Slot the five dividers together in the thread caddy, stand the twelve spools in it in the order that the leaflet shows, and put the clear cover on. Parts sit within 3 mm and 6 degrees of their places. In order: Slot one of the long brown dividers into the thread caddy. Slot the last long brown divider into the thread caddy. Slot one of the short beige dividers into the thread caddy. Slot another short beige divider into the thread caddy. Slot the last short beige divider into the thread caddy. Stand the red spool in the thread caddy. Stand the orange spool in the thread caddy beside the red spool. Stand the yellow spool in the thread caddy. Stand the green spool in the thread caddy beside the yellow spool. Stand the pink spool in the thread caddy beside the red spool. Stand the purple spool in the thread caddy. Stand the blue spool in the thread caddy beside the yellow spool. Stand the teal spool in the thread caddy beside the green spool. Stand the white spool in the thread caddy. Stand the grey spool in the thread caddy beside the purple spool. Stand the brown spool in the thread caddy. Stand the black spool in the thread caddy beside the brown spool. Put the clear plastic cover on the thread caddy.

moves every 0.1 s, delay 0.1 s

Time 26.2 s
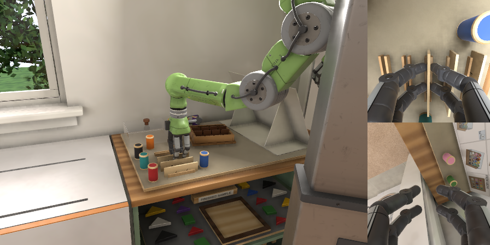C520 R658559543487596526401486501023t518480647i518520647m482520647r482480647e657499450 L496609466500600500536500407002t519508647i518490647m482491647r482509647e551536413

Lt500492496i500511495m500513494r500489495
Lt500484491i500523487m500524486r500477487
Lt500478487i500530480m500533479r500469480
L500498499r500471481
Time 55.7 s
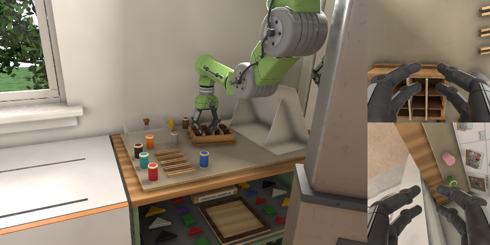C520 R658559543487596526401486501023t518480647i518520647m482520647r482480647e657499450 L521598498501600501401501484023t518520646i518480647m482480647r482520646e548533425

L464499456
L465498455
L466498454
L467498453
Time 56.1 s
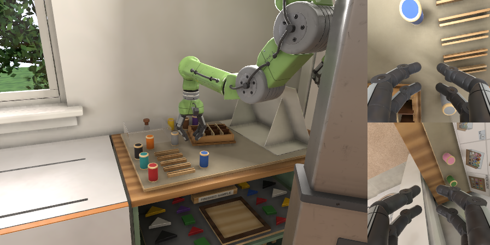C520 R658559543487596526401486501023t518480647i518520647m482520647r482480647e657499450 L505598480501600500401501484023t518520646i518480647m482480647r482520646e549533416

L469497452
L469496452
Re500500501 L469495452e501493496
L470495452
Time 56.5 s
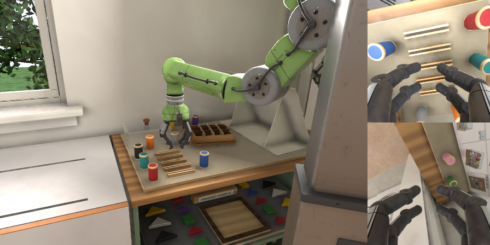C520 R658559543487596526401486501023t518480647i518520647m482520647r482480647e657499450 L491597460501600501401501484023t518520646i518480647m482480647r482520646e551532412

L471495454
L473496458
L479498468
L487502479
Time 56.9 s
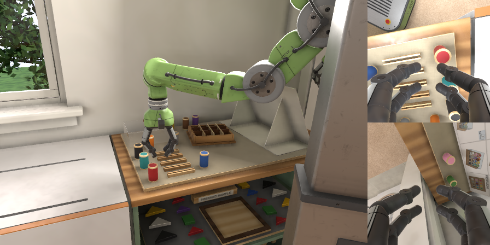C520 R658559543487596526401486501023t518480647i518520647m482520647r482480647e657499450 L479595442501600501401501484023t518520646i518480647m482480647r482520646e550530411

L494503489500501501500
hold
hold
hold
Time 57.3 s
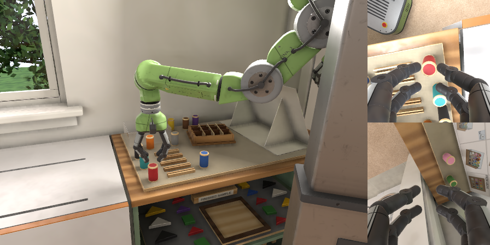C520 R658559543487596526401486501023t518480647i518520647m482520647r482480647e657499450 L475596436500600501401500484023t518520646i518480647m482480647r482520646e549530412

Re500505501 L500505498499499500500t500502500i500498500m500498500r500502500e499507500
L500511498
L500515499m500498500
L499514499
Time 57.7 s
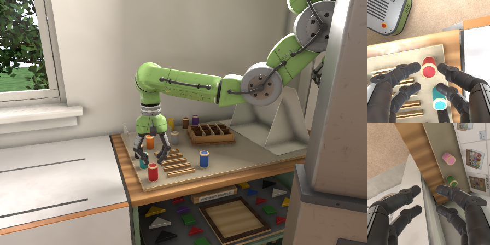C520 R658559543487596526401486501023t518480647i518520647m482520647r482480647e657501450 L476598436500600499401500484026t518521646i518479647m482479647r482521646e548532412

L500514498
L501511499
L501506499
hold
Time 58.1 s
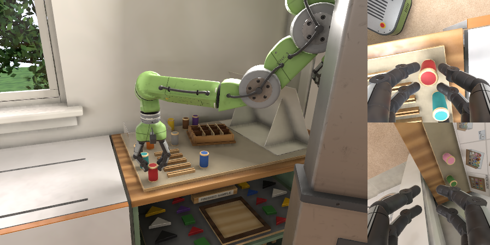C520 R658559543487596526401486501023t518480647i518520647m482520647r482480647e657501450 L475604436500600500401500484027t518522646i518478647m482478647r482522646e548534412

hold
hold
Lt500496500i500505500m500505500r500495500
L500500499
Lt500496500i500505500m500505500
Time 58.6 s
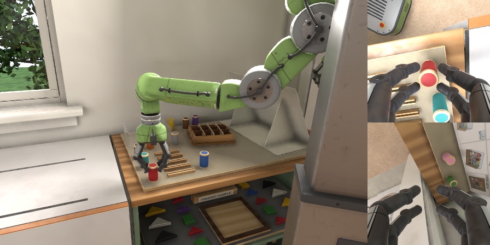C520 R658559543487596526401486501023t518480647i518520647m482520647r482480647e657501450 L475604436500600500401500484025t518521646i518479647m482479647r482521646e548534412

L501500499t500496500i500506500m500505500r500495500
Lt500496500i500505500m500505500r500495500
Lt500496500i500506500m500505500r500495500
Lt500501500i500501500m500505500r500495500
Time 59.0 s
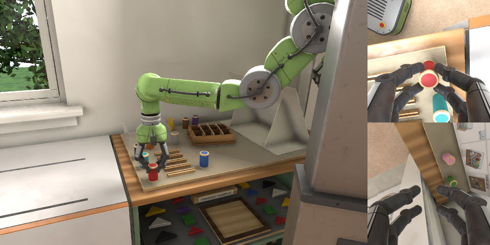C520 R658559543487596526401486501023t518480647i518520647m482520647r482480647e657501450 L475605436500600500401500484014t518515646i518486647m482485647r482515647e548534412

Lt500498499i500505498m500504498r500496498
Lt500497499m500504498
L500498499
L500491500
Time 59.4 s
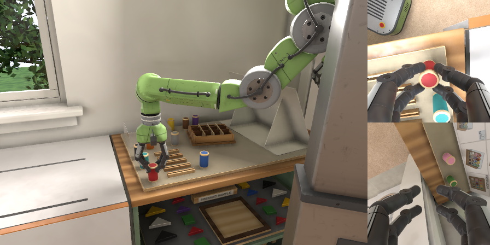C520 R658559543487596526401486501023t518480647i518520647m482520647r482480647e657501450 L475605436500600500401500484012t519515646i518487647m482487647r482514646e548534412

L502483502
L506473512
L510467523
L515470534
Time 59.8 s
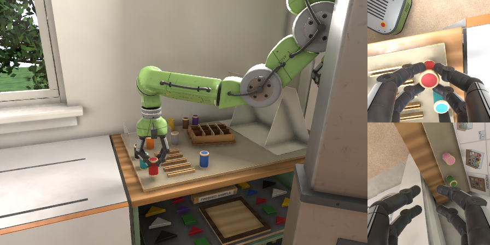C520 R658559543487596526401486501023t518480647i518520647m482520647r482480647e657501450 L476598438500600500401500484011t519515646i518487647m482487647r482514646e549533412

L518477542
L520483547
L520487549
L521491549
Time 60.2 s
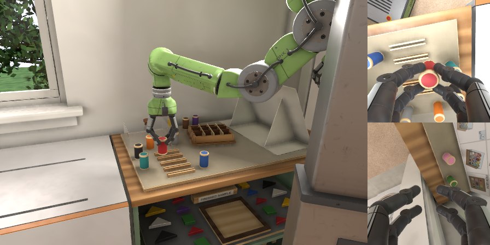C520 R658559543487596526401486501023t518480647i518520647m482520647r482480647e657501450 L483588455499600499401499484011t519514646i518487647m482487647r482514646e548531414

L521494549
L521497550
L521498550
L521498550
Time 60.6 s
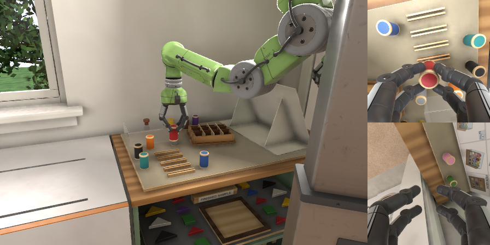C520 R658559543487596526401486501023t518480647i518520647m482520647r482480647e657501450 L492586476500600499401500484011t519514646i518487647m482487647r482514646e544530420

L522498550
L522499550
L521499550
L521498550
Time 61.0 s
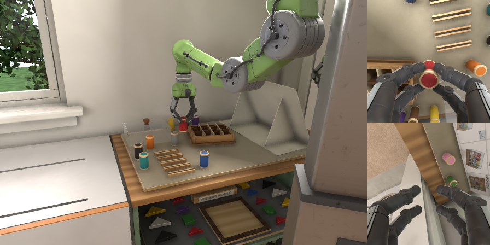C520 R658559543487596526401486501023t518480647i518520647m482520647r482480647e657501450 L501585498500600499401500484011t519514646i518487647m482487647r482514646e541529432

L521498549
L520498547
L519499543
L514501532502501500500
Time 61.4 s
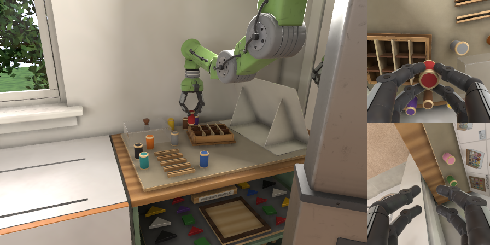C520 R658559543487596526401486501023t518480647i518520647m482520647r482480647e657501450 L510585519500600499401500484011t519514646i518487647m482487647r482514646e539526448

L509504520
L504503508
hold
hold
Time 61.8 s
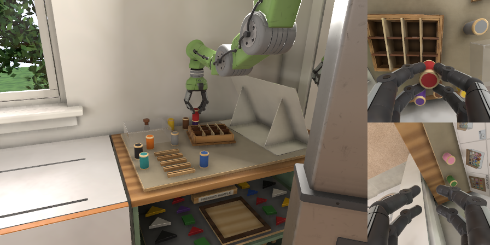C520 R658559544487596526401486501023t518480647i518520647m482520647r482480647e657501450 L514587529500600499401500484011t519514646i518487647m482487647r482514646e539523455

hold
hold
L500506500499499500500
L500513501498499500500
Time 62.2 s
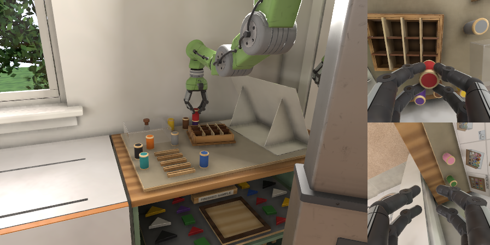C520 R658559543487596526401486501023t518480647i518520647m482520647r482480647e657501450 L514587529500600500401500484011t519514646i518487647m482487647r482514646e539523455

L501518500498500500500
L501520499
L501521498
L501520498
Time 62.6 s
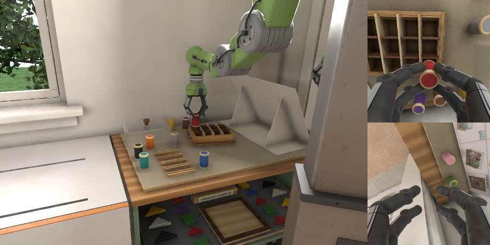C520 R658559544487596526401486501023t518480647i518520647m482520647r482480647e657501450 L514594529500600497401500484011t519514646i518487647m482487647r482514646e538524457

L501515499
L501510499
L500504499
hold
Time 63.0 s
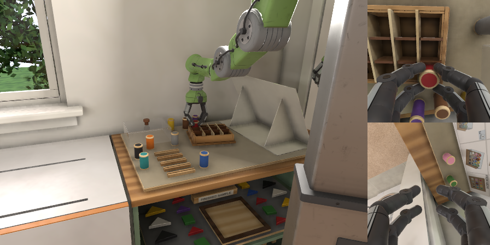C520 R658559543487596526401486501023t518480647i518520647m482520647r482480647e657501450 L514601529500600497401500484011t519514646i518487647m482487647r482514646e538525458

L501499498
hold
Li500503499m500502499r500498500
Lt500499500i500501500m500501500r500499500
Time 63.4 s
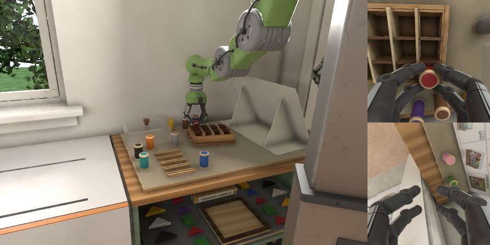C520 R658559543487596526401486501023t518480647i518520647m482520647r482480647e657501450 L514602529500600498401500484011t519514646i518487647m482487646r482514646e538525458

L501498499t500501500i500499500m500499500r500501500
Lt500501500i500499500m500499500
Lt500502500i500498500m500498500r500502500
L500497498t500503500i500497500m500497500r500503500
L500496498t500505500i500495500m500495500r500505500
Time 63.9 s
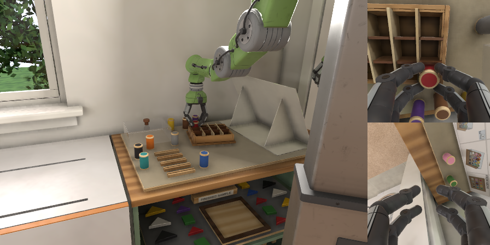C520 R658559543487596526401486501023t518480647i518520647m482520647r482480647e657501450 L514602529500600498401500484015t519516647i518485647m482485647r482516646e538525458

L501494499t500503500i500495500r500503500
L501492499m500497500
L500488499r500501500
L499483497
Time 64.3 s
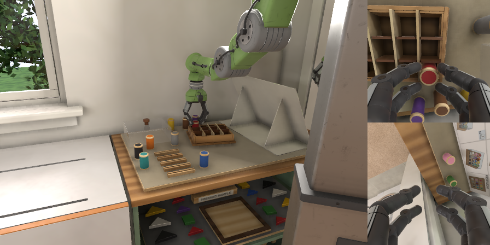C520 R658559543487596526401486501023t518480647i518520647m482520647r482480647e657501450 L514599529500600498401500484024t519520647i518480647m482481647r482519646e538525458

L492478492500498500500
L484474486500497500500
L475471480500496500500
L469469476500495500500
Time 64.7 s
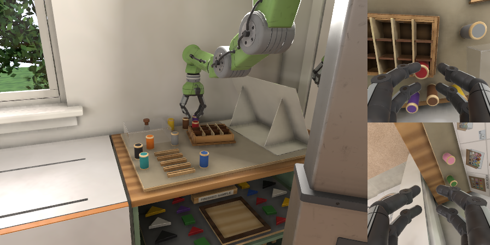C520 R658559544487596526401486501023t518480647i518520647m482520647r482480647e657501450 L509590526500600498402500481024t519520647i518480647m482480647r482520646e537524455

L467468474500494500500
L467468474500495500500
L467467475500495501500
L467467475500495501500
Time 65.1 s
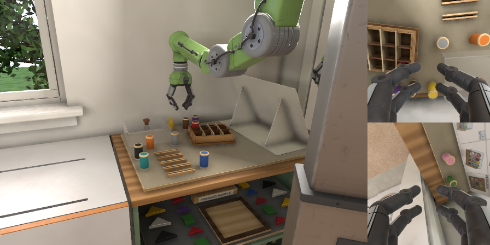C520 R658559543487596526401486501023t518480647i518520647m482520647r482480647e657501450 L495577516500600500404500474024t519520647i518480647m482480647r482520647e533523449

L467467475499495500500
L467467474499495500500
L467467474499495500500
L468467475500495500500
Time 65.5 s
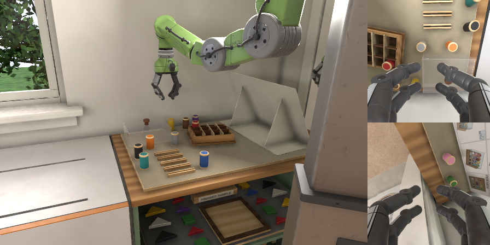C520 R658559543487596526401486501023t518480647i518520647m482520647r482480647e657501450 L481563506500600500406500467024t519520647i518480647m482480647r482520647e528518446

L470467477500495500500
L474470479499495500500
L480479484499497500500
Re500500502 L486489489500498500500e493486498
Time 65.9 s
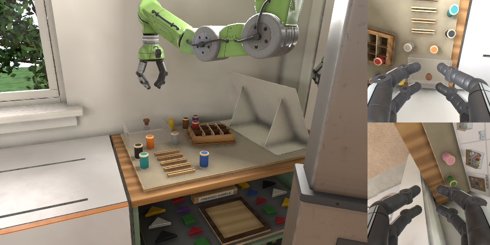C520 R658559543487596526401486501023t518480647i518520647m482520647r482480647e657501450 L469550497500600500408500460024t519520647i518480647m482480647r482520647e521510444

L494496493
hold
hold
hold
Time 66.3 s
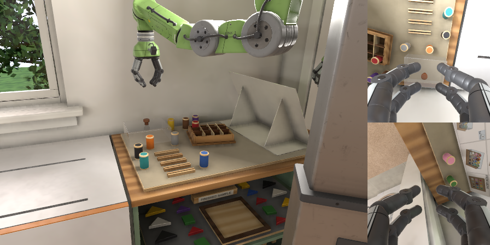C520 R658559543487596526401486501023t518480647i518520647m482520647r482480647e657501450 L466549495500600500409500459024t519520647i518480647m482480647r482520647e520507443

L500499499
R500502498e500501502 L500502499e499504503
R500508498e500506502 L501508498e499509502
R501515498e501511502 L501514498e500514501
R501517499e500513501 L501517499e500516501
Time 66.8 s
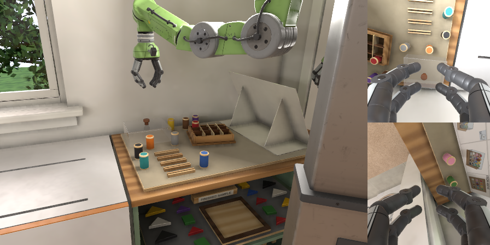C520 R658561543487596526401486501023t518480647i518520647m482520647r482480647e657503450 L466551495500600500409500459024t519520647i518480647m482480647r482520647e519508443

R501517499e500514501 L501516499e500516501
R500515498e500515502 L501515499e500515502
R501514498e500514501 L501514498e499515502
R501513498e500513501 L501513498e499515502
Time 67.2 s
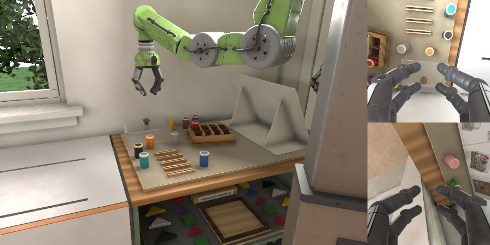C520 R658568543487596526401486501023t518480647i518520647m482520647r482480647e657509450 L466558495500600500409500459024t519520647i518480647m482480647r482520647e520515443

R501512498e500513501 L500512498e499514502
R500514498e500514501 L500514499e500514502
R500515499e500514502 L501514499e500514501
R500514499e500513502 L501514499e500515501
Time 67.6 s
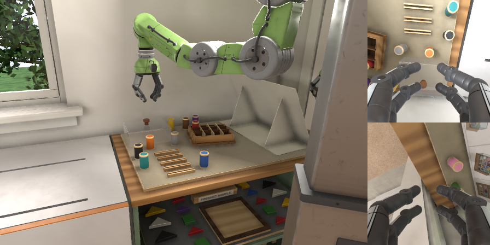C520 R658574543487596526401486501023t518480647i518520647m482520647r482480647e657515450 L466564495500600500409500459024t519520647i518480647m482480647r482520647e520521443

R501513499e500513501 L501513499e500515501
R501513498e500514501 L501513498e499515502
R501514498e500514501 L501513498e499515502
R501513498e501514502 L501513498e499514502
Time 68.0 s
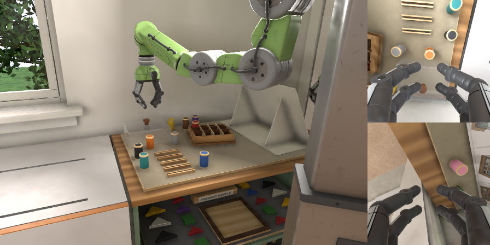C520 R658581543487596526401486501023t518480647i518520647m482520647r482480647e657522450 L466571495500600500409500459024t519520647i518480647m482480647r482520647e520528443

R501513498e501514502 L500513499e499514502
R501514499e500514501 L501515499e500515501
R500515499e500514502 L501514499e500515502
R500515499e500514502 L501514498e500515502
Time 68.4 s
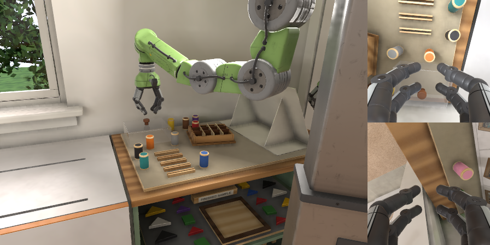C520 R658587543487596526401486501023t518480647i518520647m482520647r482480647e657528450 L466577495500600500409500459024t519520647i518480647m482480647r482520647e520534443

R500514498e500514501 L500514499e499515502
R501512498e501513501 L501513499e499514502
R501512498e501513502 L501512499e500514502
R501514499e500513501 L501513498e500515501
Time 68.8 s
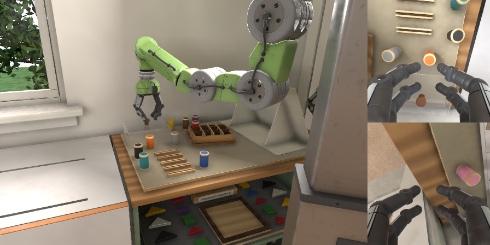C520 R658593543487596526401486501023t518480647i518520647m482520647r482480647e657534450 L466583495500600500409500459024t519520647i518480647m482480647r482520647e520540443

R500514499e500513502 L501513498e499514502
R500513498e500513502 L501513499e499514502
R501512498e500513501 L500512499e499513502
R501508498e501511502 L500508499e499510502
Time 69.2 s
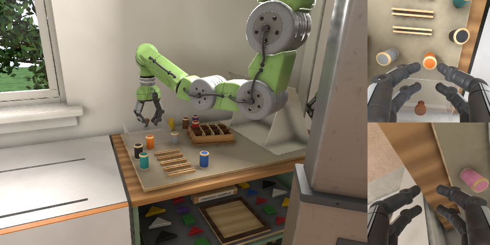C520 R658599543487596526401486501023t518480647i518520647m482520647r482480647e657540450 L466589495500600500409500459024t519520647i518480647m482480647r482520647e520547443

Re501506502 L501502498e499505502
Le500501501
Re500499502 Le500500502
hold
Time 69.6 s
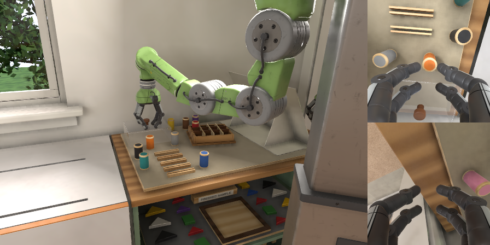C520 R658601543487596526401486501023t518480647i518520647m482520647r482480647e657544450 L466591495500600500409500459024t519520647i518480647m482480647r482520647e520549443

hold
L500503499
L500507499
L500509499
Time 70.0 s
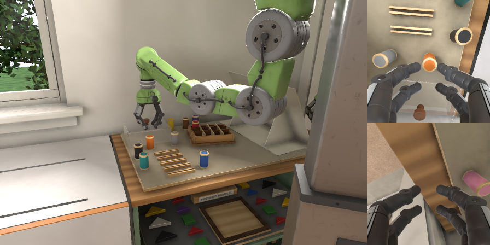C520 R658601543487596526401486501023t518480647i518520647m482520647r482480647e657544450 L466592495500600500409500459024t519520647i518480647m482480647r482520647e519550443

L500509499
hold
L501501499
hold
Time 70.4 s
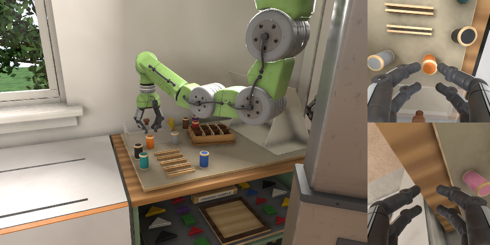C520 R658601543487596526401486501023t518480647i518520647m482520647r482480647e657544450 L466596495500600500409500459024t519520647i518480647m482480647r482520647e520552443

hold
L501504497t500502500i500498499m500498500r500502500
L501510495499500501500
L501514495
L501515498i500499500
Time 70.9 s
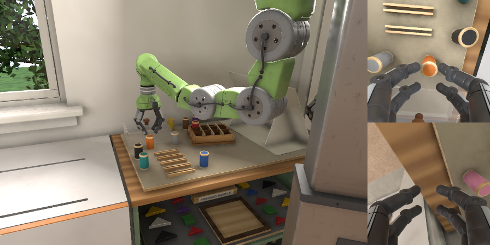C520 R658601543487596526401486501023t518480647i518520647m482520647r482480647e657544450 L466598494500600500409500459027t519521647i518479646m482479647r482521647e520553442

L500514499
L501511499
L501506498
hold
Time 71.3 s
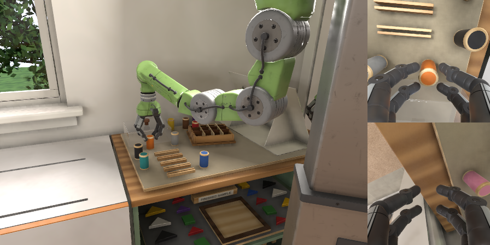C520 R658601543487596526401486501023t518480647i518520647m482520647r482480647e657544450 L466604494500600499409499459028t519522647i518478646m482478647r482522647e521556442

hold
hold
Lt500495500i500504500m500505500r500495500
L500500499
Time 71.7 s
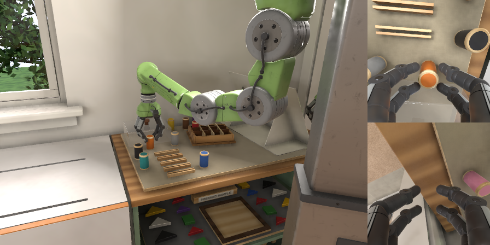C520 R658601543487596526401486501023t518480647i518520647m482520647r482480647e657544450 L466605494499600499409499459028t519522647i518478646m482478647r482522647e521557441

Lt500495500i500504500m500505500r500495500
Lt500495500i500504500m500506500r500495500
Lt500495500i500504500m500505500r500495500
Lt500495500i500504500m500506500r500495500
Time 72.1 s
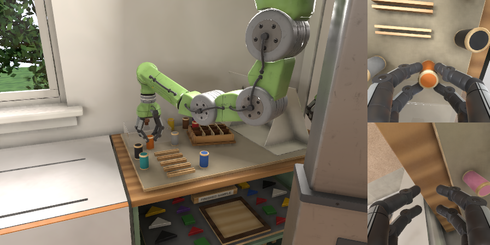C520 R658601543487596526401486501023t518480647i518520647m482520647r482480647e657544450 L466605494500600499409499459016t519515647i518483646m482485647r482515647e521557442

L501499499t500500499i500504500m500501500r500495500
Lt500501499i500502500m500500499r500499499
Lt500495498i500504498m500506497r500495497
L501498499r500496498
